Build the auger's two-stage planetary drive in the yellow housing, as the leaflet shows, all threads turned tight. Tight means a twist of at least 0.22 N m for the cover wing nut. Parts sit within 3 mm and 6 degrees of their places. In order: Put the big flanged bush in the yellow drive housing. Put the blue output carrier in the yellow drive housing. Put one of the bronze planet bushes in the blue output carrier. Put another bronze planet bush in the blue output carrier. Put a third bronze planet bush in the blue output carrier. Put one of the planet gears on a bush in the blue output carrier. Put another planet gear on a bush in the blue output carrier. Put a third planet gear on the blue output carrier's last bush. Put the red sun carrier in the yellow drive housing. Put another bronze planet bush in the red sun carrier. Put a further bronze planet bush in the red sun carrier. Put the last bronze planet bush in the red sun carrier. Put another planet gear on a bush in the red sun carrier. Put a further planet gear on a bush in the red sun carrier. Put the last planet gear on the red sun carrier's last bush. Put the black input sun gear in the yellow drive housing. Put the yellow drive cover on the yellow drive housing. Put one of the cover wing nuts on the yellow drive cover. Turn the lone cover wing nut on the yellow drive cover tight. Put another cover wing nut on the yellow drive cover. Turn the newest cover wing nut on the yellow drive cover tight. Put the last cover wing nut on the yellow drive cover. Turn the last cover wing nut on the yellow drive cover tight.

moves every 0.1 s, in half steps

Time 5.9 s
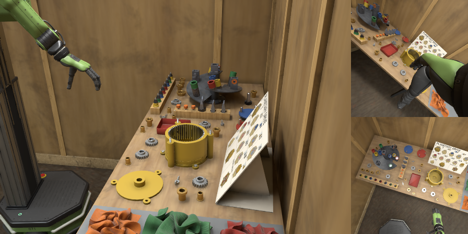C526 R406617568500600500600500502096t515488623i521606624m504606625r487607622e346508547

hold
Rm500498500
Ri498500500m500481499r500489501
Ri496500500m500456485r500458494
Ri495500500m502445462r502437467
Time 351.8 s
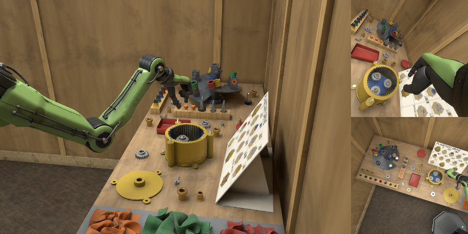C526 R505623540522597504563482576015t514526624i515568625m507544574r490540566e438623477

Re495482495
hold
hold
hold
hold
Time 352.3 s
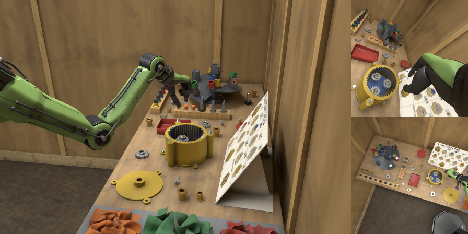C526 R505623540522597504563483576015t514526624i515568625m507544574r490540566e438621477

B500500501
B502500508
B505500520
R499500504 B509500534
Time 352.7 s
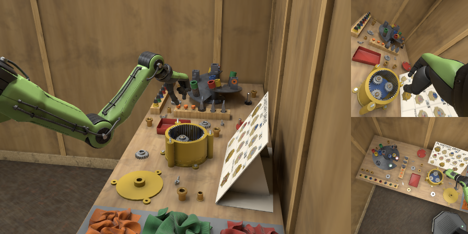C526 R503622546522597506560482578015t514526624i515568625m507544574r490540566e438620479

B513500546
R499502506 B516501556
B518501564
B519501570
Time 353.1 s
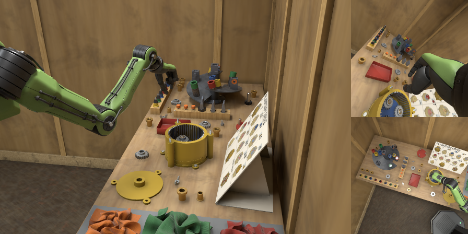C526 R489623577520598509545483587015t514526624i515568625m507544574r490540566e437620498

R498498502 B520501575
B521501577
B521502577
B520501574
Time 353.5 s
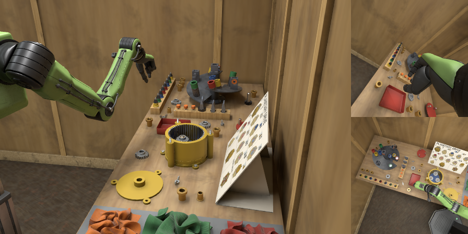C526 R463622613517598513524483595015t514526624i515568625m507544574r490540566e431620523

B518501567
B516501559
R501498496 B514501550
B510501538
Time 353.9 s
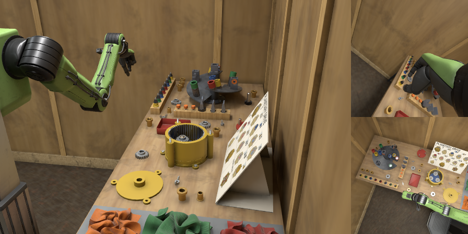C526 R441622634515598516508483598015t514526624i515568625m507544574r490540566e422620542

B507500525
R501498496 B503500512
B504500504
B509500500
